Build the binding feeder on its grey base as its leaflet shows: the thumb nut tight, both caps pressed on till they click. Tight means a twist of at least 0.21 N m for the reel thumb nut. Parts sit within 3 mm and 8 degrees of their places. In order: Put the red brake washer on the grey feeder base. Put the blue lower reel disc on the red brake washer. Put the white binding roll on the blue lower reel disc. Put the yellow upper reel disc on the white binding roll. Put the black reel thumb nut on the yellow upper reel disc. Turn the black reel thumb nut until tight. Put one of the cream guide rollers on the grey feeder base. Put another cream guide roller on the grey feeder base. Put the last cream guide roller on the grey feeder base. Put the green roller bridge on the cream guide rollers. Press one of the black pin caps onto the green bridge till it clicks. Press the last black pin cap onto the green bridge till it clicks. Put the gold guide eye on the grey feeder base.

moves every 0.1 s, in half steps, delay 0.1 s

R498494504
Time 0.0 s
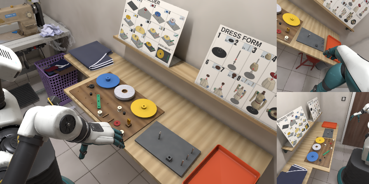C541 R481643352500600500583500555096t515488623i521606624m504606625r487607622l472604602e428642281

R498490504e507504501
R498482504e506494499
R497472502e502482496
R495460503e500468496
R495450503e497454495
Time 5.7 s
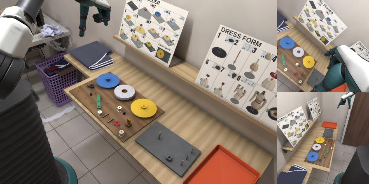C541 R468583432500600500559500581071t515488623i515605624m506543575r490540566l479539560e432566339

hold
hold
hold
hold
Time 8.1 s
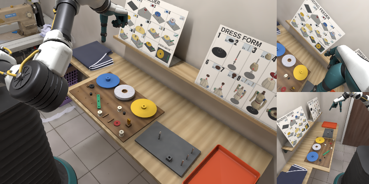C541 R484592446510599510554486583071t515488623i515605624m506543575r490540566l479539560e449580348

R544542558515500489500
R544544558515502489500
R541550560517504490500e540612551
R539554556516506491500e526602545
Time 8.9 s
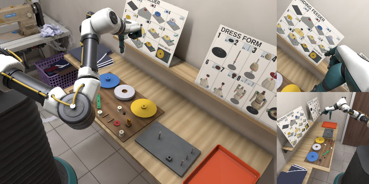C541 R500613466522593530555463575071t515488623i515605624m506543575r490540566l479539560e463617365

R513562539516514496500
R509564532516516496500
R505564525514518497500
R501566518512518498500
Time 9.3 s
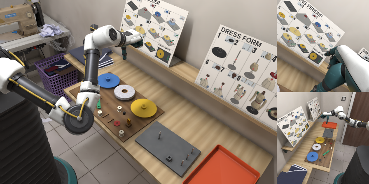C541 R503625473527589538561454565071t515488623i515605624m506543575r490540566l479539560e459640376

R500570512509518500500
R501588502505522504500
R504612491498524513500
R503642477489528520500
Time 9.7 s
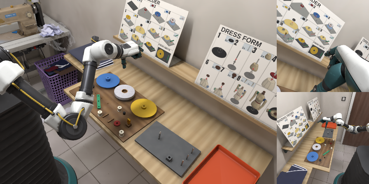C541 R504641474531587538569452553071t515488623i515605624m506543575r490540566l479539560e450657382

R500664463481528527500
R491678452475530533500
R481678442471528535500
R473664440472526532500
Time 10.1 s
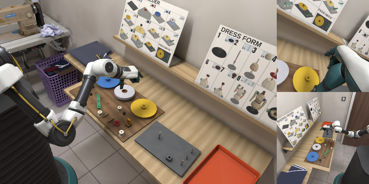C541 R504673466520596522586472544071t515488623i515605624m506543575r490540566l479539560e437669384

R466642441475520528500
R467614450479516524500
R470586460482512517500
R478556473488508511500
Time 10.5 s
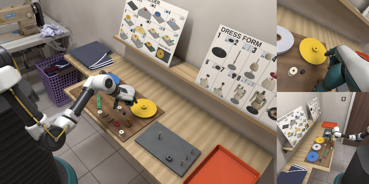C541 R497700454504600505594495535071t515488623i515605624m506543575r490540566l479539560e426675382

R485528486492506507500
R493508495
hold
hold
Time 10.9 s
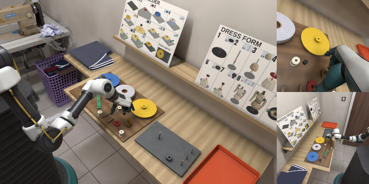C541 R495705451500600500595500531071t515488623i515605624m506543575r490540566l479539560e423677382

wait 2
R499494503
R498494504
R498494504
hold
R498496501
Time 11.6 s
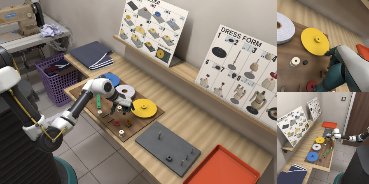C541 R495705452500600500595500531071t515488623i515605624m506543575r490540566l479539560e423677383

hold
R497498499t500504501i500492501
R490510490t500512501i500484500
R480526477t500512501i500485497
R470548464t500511499i500486488
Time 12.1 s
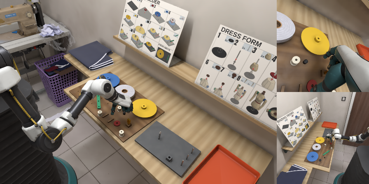C541 R495705451500600500595500531061t515493624i515596625m506543575r490540566l479539560e423677382

R466562457500498500500t500510493i501488484
R472564467t500512486i500496493
R484554484t500511484i500498494
R495532499t500508498i500495497m500500499r500500499l500500499
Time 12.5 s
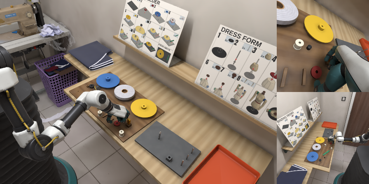C541 R489718443500600500595500532035t516512614i516580611m506543575r490540566l479539560e417676372

R499514503t499498502i500498496m500501500r500501500
Rt500500499i500501500
Rt501500494i500502500r500500501
Rt501502495
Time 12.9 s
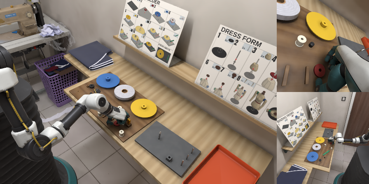C541 R489721443500600500595500532031t516514611i516578608m506544574r490541566l478539559e415677373

R498504501t500501497
R495514503499502498500
R495520503t500504499i500495500
R495514503
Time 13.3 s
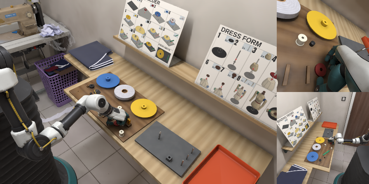C541 R489723443500600500595500532030t516516607i516578608m506544575r490540566l478539559e414678374

R498506501t501505499i501495500
Rt501504500i501495500
Ri501495500
Rt500502500i500495500
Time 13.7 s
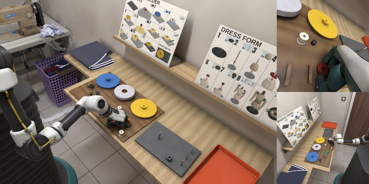C541 R488724443501600500595500531021t517522607i517571607m506544575r490540566l478539559e412679375

Ri499500500
Rt499499499i500499499m500499499r500500499
Rt500501499i501497499m500499497r500500497l500500498
Rt500504498i501494498l501500497
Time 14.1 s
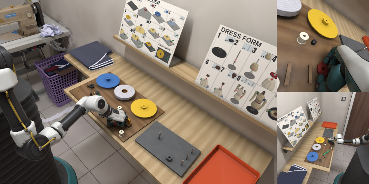C541 R488724443500600500595500531019t517522606i517569607m506544574r490540566l478539559e412679374

Rt500504499m500500497r500500497
R498490501t500505499i500494499m500500497r500500497l501501497
R498472501t500504499m500500497r500500497
R499456503t500502499i501495499m500500497r500500497l500501498
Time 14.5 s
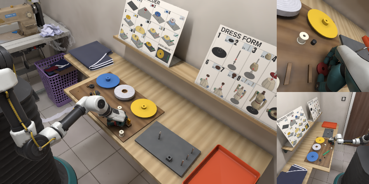C541 R488724443500600500595500531017t517523606i517568608m506543570r490540562l479540555e412679374

R501446502m500500497r500500497l500500498
R503444501m500500497l500501498
R506444499r500501498
R510446497m500501498l500501499
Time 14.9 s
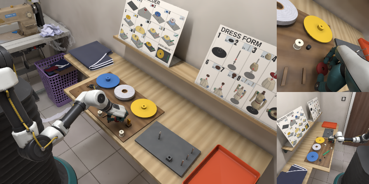C541 R489714443501600500595500531017t517523607i517568608m506543566r490540559l479541553e416676372

R516446496
R521448493r500502499
R525454491
R530458488500496500500
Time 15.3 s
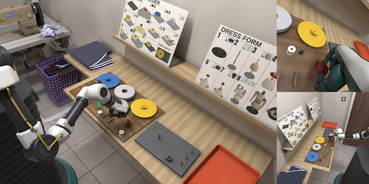C541 R492704442501600500595500531018t518523607i517568608m506544565r490542557l478541552e424671367

R538462485500490500500
R549466481500480500500
R560474475500470500500
R574482469500462500500
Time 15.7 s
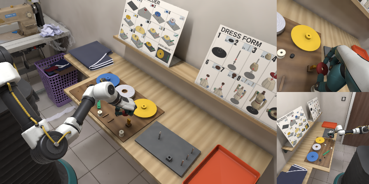C541 R500698438500600500592500540018t518523607i517568608m506544565r490543557l478541552e437657359

R588492464501460502500
R596498462500460500500
R597502461500464500500
R593504461502468499500
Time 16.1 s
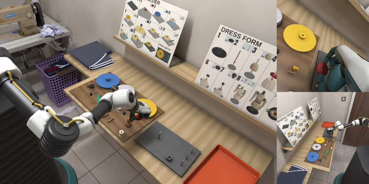C541 R517697431500600499578501562018t518523607i517568608m506544565r490543557l478541552e450631353

R591506462502470499500
R588508461499468498500
R578512467499470498500
R563518473500474500500
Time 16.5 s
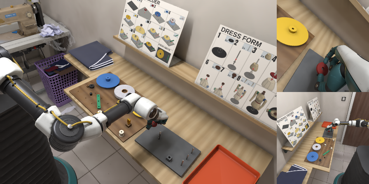C541 R536699424500600500564500576018t518523607i517568608m506544565r490543557l478541552e453638361

R541526483500482500500
R518534495
R502532499
hold
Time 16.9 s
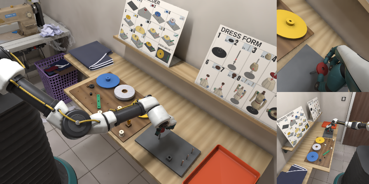C541 R543705422499600500556500583018t518523607i517568608m506544565r490543557l478541552e456645375

hold
hold
hold
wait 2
R496496500
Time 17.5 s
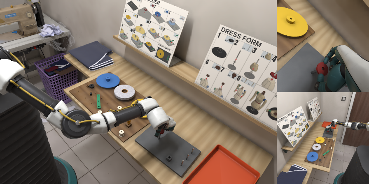C541 R543707421500600500556500583018t518523607i517568608m506544565r490543557l478541552e456646376

R495496499
hold
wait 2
R497496502
R498500504
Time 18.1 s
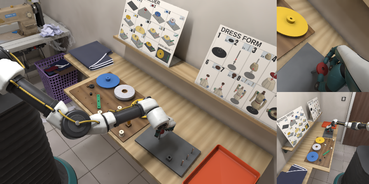C541 R543707421500600500556500583018t518523607i517568608m506544565r490543557l478541552e455646376

R498502504
R497506502t498502499i501495497
R497504499
R497504499
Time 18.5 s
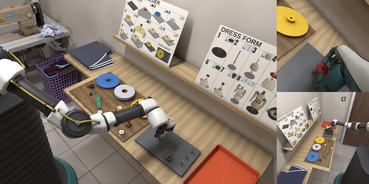C541 R543708422500600500556500583018t517523607i517568608m506544565r490543557l478541552e455647377

R497504499
R496504500
R496502500t499501499i500495498
Rt499500499i500496499m500500501r500499501l500500501
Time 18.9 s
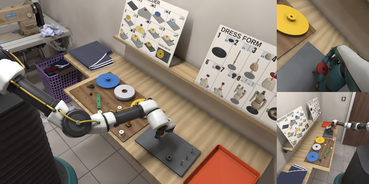C541 R543709421500600500556500583018t517523607i517569607m506544565r490543557l478541552e455647378

Rt500500499m500500502r500499502l500499502
hold
Rm500500502r500500502
R496506500
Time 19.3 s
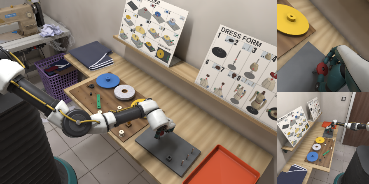C541 R543710422500600500556500583018t517522606i517568607m506544566r490542559l478540554e455648378

R496524500
R496542500
R498550501
R498548501i500498500l501500501
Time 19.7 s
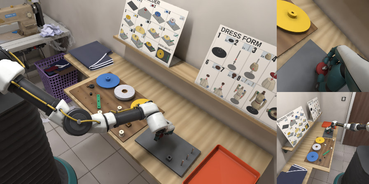C541 R543714422500600500556500583018t517523606i517567607m506544567r490542560l478540554e455649381

R496538500t500501500
R494522501i500499500
Rt500500499i500500499l499500499
Rt500497500i500502499
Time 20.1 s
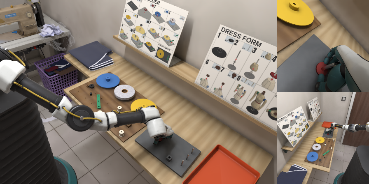C541 R544722421500600500556500583017t517523606i517567607m506544567r490542560l479540555e456650388

R496496500t499495501i499504500
Rt499491503i499510500m500500502r500499501l500500501
Rt499496501m500499504r500499503
Rt500498500m500499505r500499504l501500502
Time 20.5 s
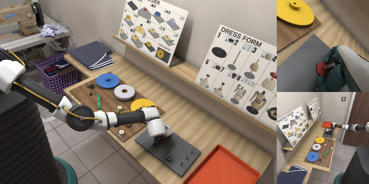C541 R544723422500600500556500583025t516518607i517572607m506544568r490541560l478540554e456651389

Ri500501500m500500504r500499504
Rl500500502
Rm500500502l500500502
R494494501m500500501
Rl501499503
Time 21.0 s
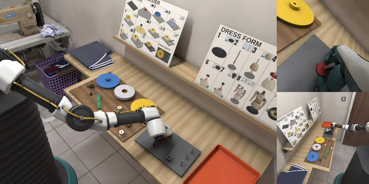C541 R544723422500600500556500583029t516516607i516577607m506544574r491540565l478540557e456651389

Rl501499502
hold
hold
R495478499
R495460499
